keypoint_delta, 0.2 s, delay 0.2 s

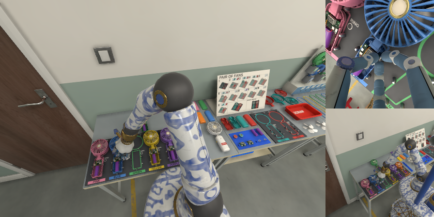R -231 691 294, -37 92 -10, 88 39 26, 7, tips 0 -11 145, 11 5 147, -11 5 146. Base. Camera 730, 0 73 69, 100 0 0

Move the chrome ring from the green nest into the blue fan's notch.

R500500499503501502496497500t500499500i497500498m503500499 B500500500
